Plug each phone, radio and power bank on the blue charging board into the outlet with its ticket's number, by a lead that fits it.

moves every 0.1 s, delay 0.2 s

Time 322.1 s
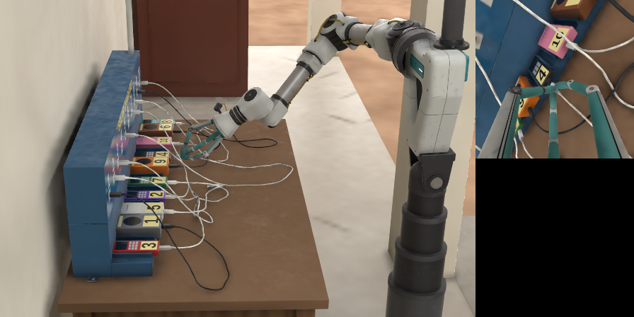C524 R459746821420560498560580502002t500497696i510501698m490502698e584656862

R500498499m523495490
R498499499500500499500
R495499498t500505498
R493499498500500499500m524494490
R493499498500500499500
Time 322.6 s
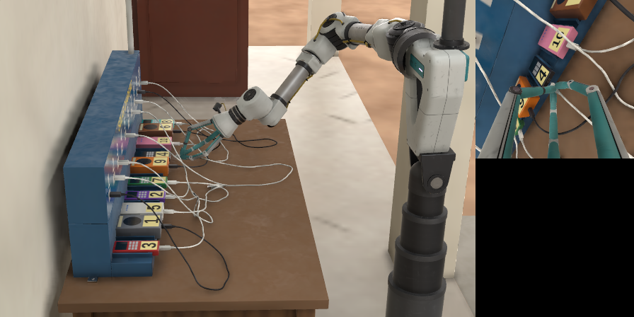C524 R458747821421561498561580502002t500497696i510501698m490502698e584656862

R494498499i476495490
R495498499
R497498500t500504499m524495490
hold
R498498499i477494490m523494490
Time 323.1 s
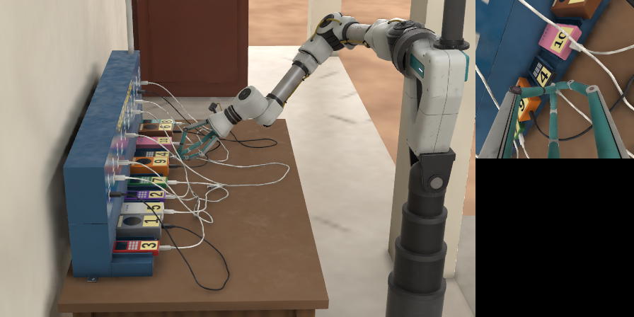C524 R456747821421562498562579501002t500498695i510502698m490502698e581656861

hold
Rt500503499i476494490
Rt500504498i474493489m525491489
R497498499t500505498i472493488m527491488
R495497498
R494497498
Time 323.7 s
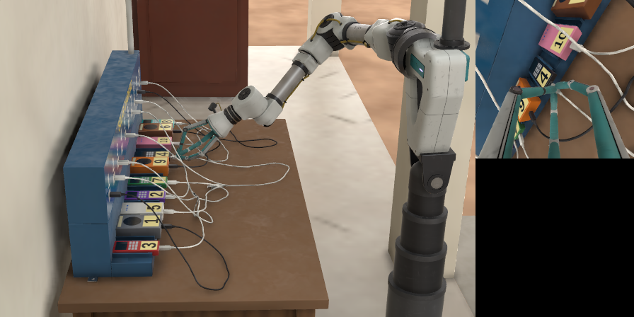C524 R455747821421562498562579502002t500498695i510502698m490503698e581656860

R492497498i473493488m526490488
R491498498t500503499
R490497498
hold
Rt500501500
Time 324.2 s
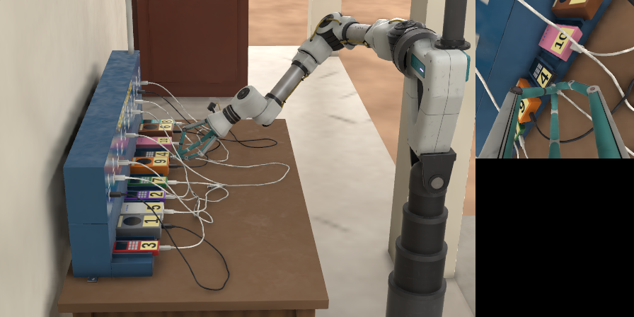C524 R455747821422562498562578501001t500500694i510503698m491505698e580656860

R496499496t500506497i471494488m524486489
R501500496i476492490m518486492
Ri475495490
Rt500503499i477498491m514485493
R502498499t500503500i481500494m510487495
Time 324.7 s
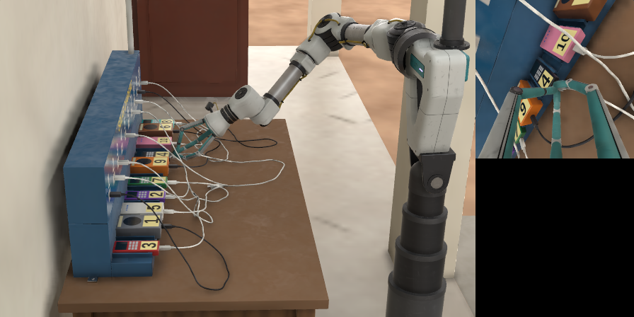C524 R453747821421562498562579501001t500501694i510496697m498507696e579656860

Rt500505499i480499493m510486494
Rt500492506i497509503m493495504
Rt500493505i496509503m494494503
Rt500495504i494508502m497493502
Rt500498501i493506499m501494499
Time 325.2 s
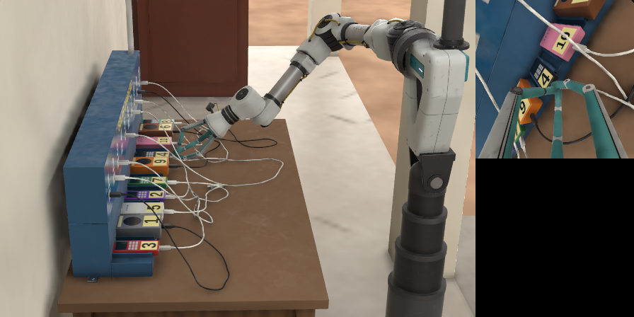C524 R453747821421562498562579502000t500500695i508493697m501508698e580656860

Rt500504499i487500496m507491496
Rt500502500i489501497m504493497
hold
Ri491502498m503494498
Rt500501499i490502497
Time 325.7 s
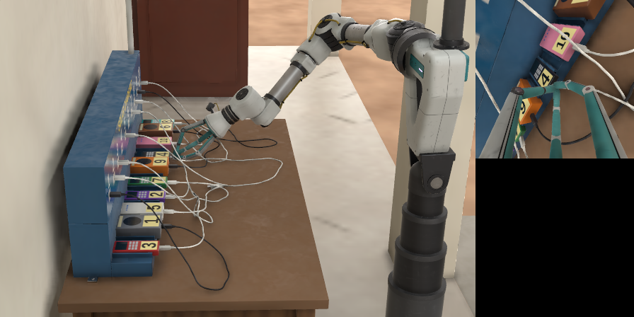C524 R454747821421562498562579501000t500497698i508497700m499506699e580656860

R502496499
R504492499
R507488500500498501500t500499500i493502498m502495498
R512487502500494501500t500494501i499506499m495498499
R517489504501491502500t500486501i506510500m488503500
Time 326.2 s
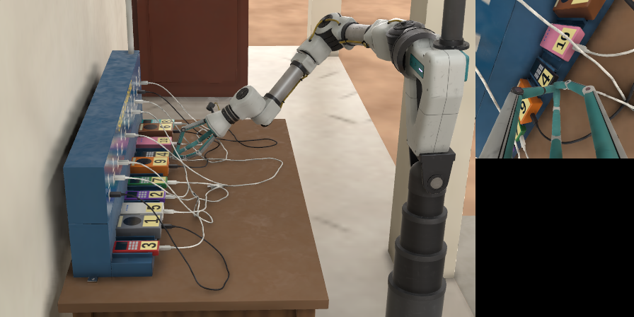C524 R454746821421562498562579501000t500497698i508498700m499506700e580656860

R520492506500489501500t500485501i509511500m486505501
R518495506500490501500i508507501m490505501
R511496504500493500500i503503500
hold
hold
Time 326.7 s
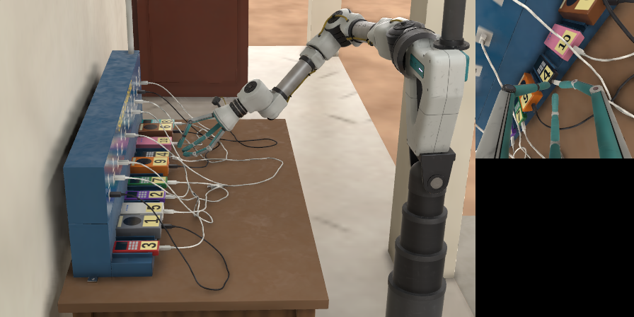C524 R460743822421560489560580509024t500481699i517509700m485510700e589654864

Rt500501501
Ri499499500m501499500
hold
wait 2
Re502505500
hold
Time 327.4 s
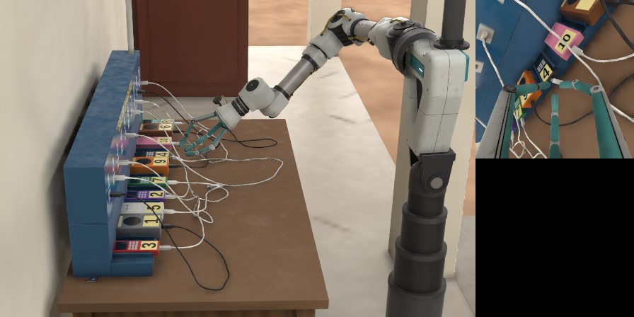C524 R461743823422560486559580511024t500481700i516509700m484509700e590653865

Re507510501
hold
Re508511501
R501497499
Re506511500
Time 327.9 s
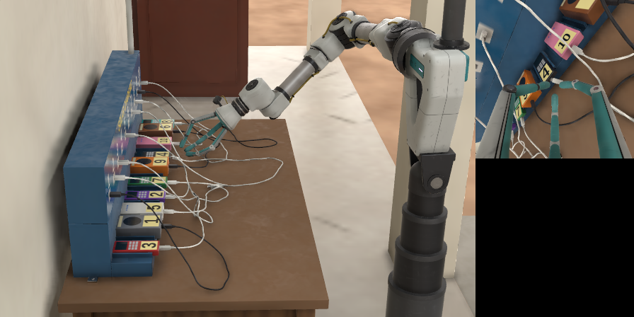C524 R462743823422561486560580511024t500481700i516509700m484509700e592656865

hold
Re507511500
Re505513499
R500498499500499501500t500498500i502501500m498501500
R495499501499496504500
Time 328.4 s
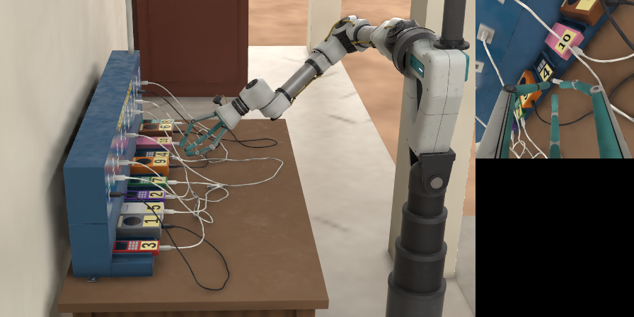C524 R462742823422560486559580511024t500481700i516509700m484509700e594659865

R490500504498492508500
R488504504497489510500
R489509505497488510500
R491512504498490508500
R493513503499493506500
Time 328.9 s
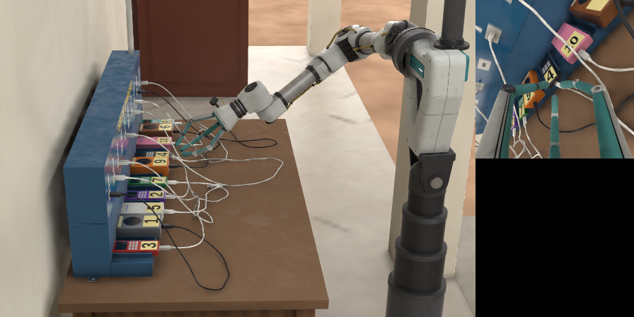C524 R458743823418553477551585514028t500479700i518510700m483510700e597667864

R495512500
R497510498
R499506498
hold
hold
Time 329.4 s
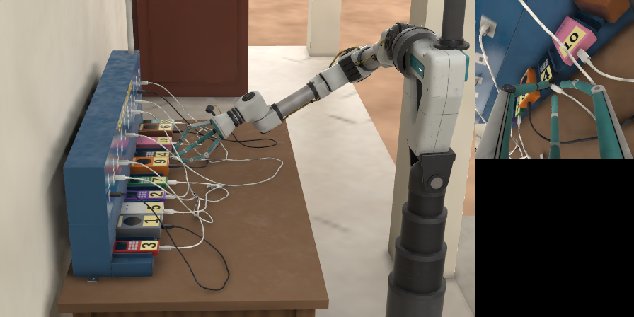C524 R455749824417547469544588517028t500479700i518510700m483510700e599683859

hold
Rt500504500i497498500m503498500
Rt500506500i495497500m505497500
Rt500506500i495497500m505497500
Rt500503499i497498499m503498499
Rt500507498i492495497m508495497
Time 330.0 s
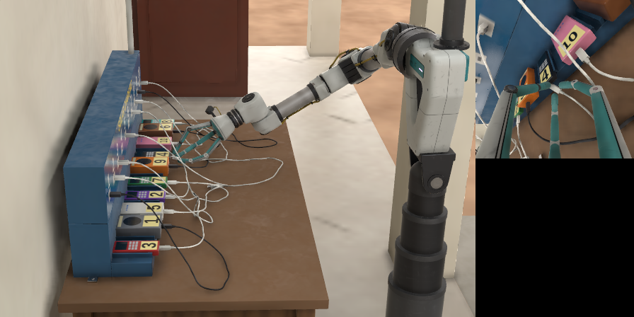C524 R455749824417547469544588517019t500484700i514508700m486508700e599684858

Rt500501500i498499500m502499500
hold
hold
hold
Ri498500500
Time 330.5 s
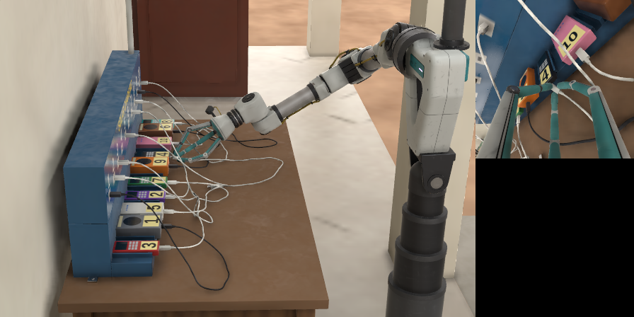C524 R455749824417547469544588517013t500488700i512506700m488506700e599684858

Rt500501499i497499499m503499499
Rt500506498i492496497m508496497
Rt500510496i486493494m514492494
Rt500512495i482491492m518490492
Rt500508497
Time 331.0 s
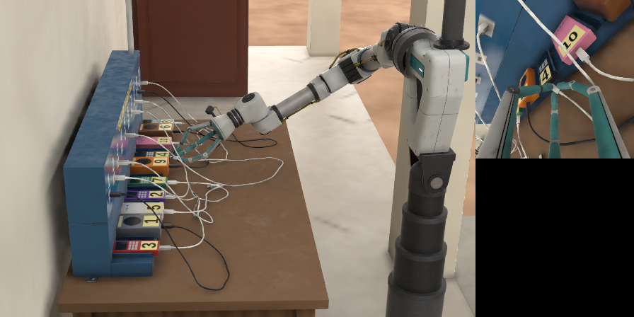C524 R455749824417547469544588517008t500492698i511505699m489505699e599684858

Rt500505499m519493493
Ri482493493
hold
Ri482494493
hold
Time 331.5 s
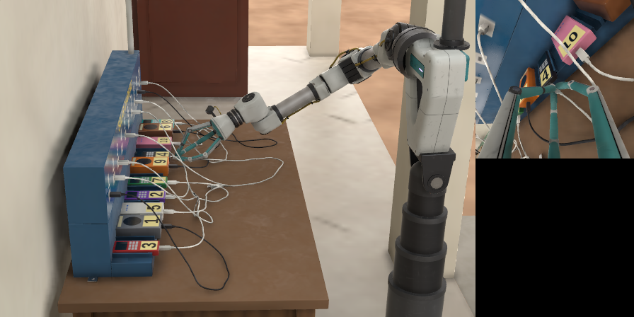C524 R455749824417547469544588517004t500496696i510503698m490503699e599684858

hold
R503499499500502498500t500507498i479493492m522492491
R505499498501505496500
R506497496503508494500t500508497i478493491m523492491
R506495495504511493500e484463510
R504492495505513492500t500506497e480461508
R504493495505515490500e482470504
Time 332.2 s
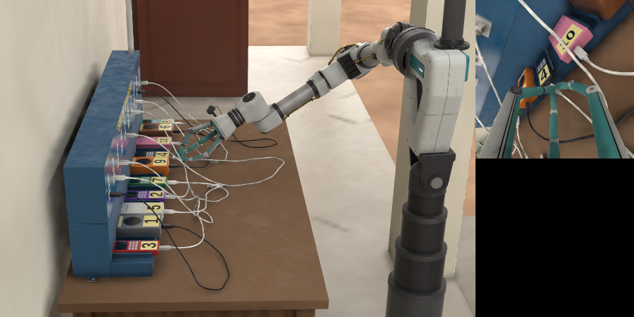C524 R456749823418550474548586516003t500497696i510503699m490503699e598679860

R505494494505516488500t500506498m523493490
R505495492506516487500i477494491
R504495491506516487500m524493490
R503494490506516488500
R503495492505513490500m523494491
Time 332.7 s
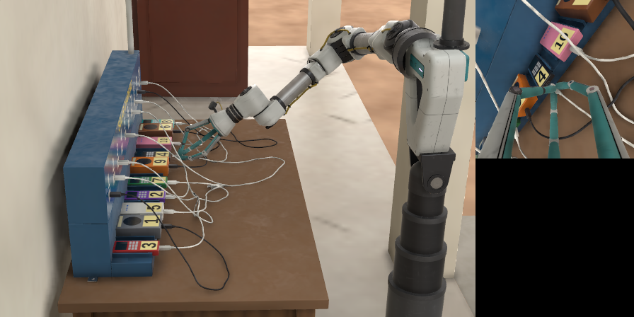C524 R457747823423563495563578509003t500497696i510503699m490503699e589667862

Rt500505498
R502497498m524494490
hold
hold
Ri477494491
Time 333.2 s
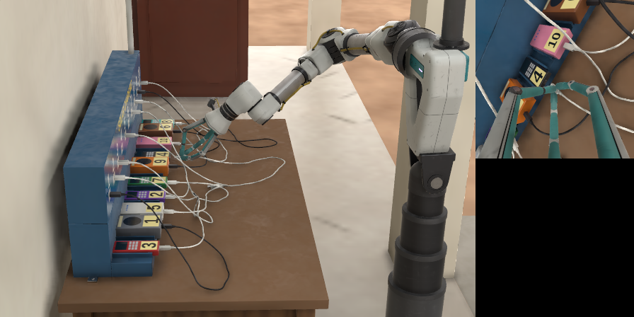C524 R459747821432572511573569502003t500497696i510503699m490504699e582667859

R499498499
R496498498500500501500
R493497497t500504499
R492498497m524495491
R493497498i476495490m524495490
R494498499
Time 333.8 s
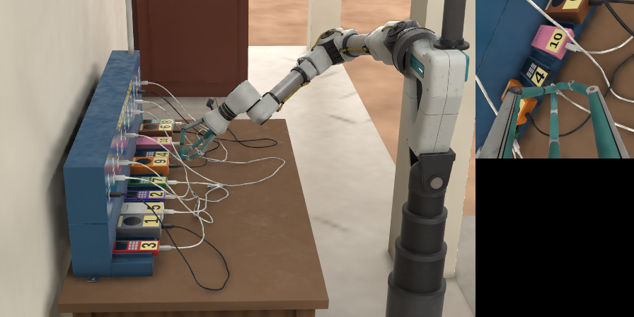C524 R457747821431572511572569502003t500497696i510503699m490504699e581668858

R495498499i477495491
hold
Rt500503499
Rt500502499
hold
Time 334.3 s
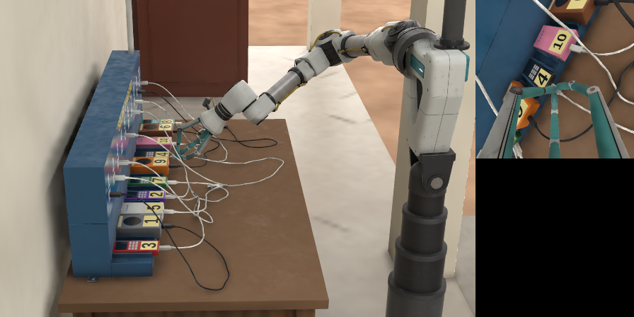C524 R454746821431572511572569502003t500499696i510505699m490505699e580669857

Ri476494490
Rm525493490
Rt500504499i472492488m529491487
R497498499i471491487
R495498498i473492488m528492488
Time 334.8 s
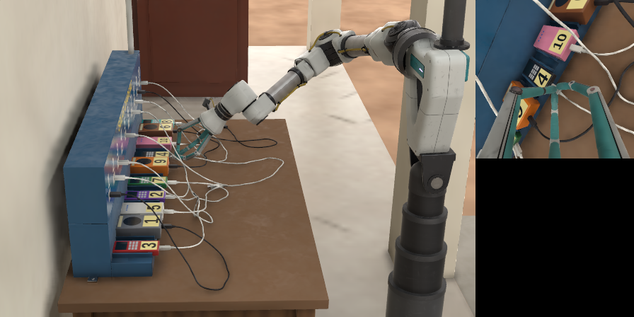C524 R454746821431572511573569502003t500499696i510505699m490505699e580669857

R493498498
R493498498
R492498499i472491488
R492498499t500501500
Rm528490488
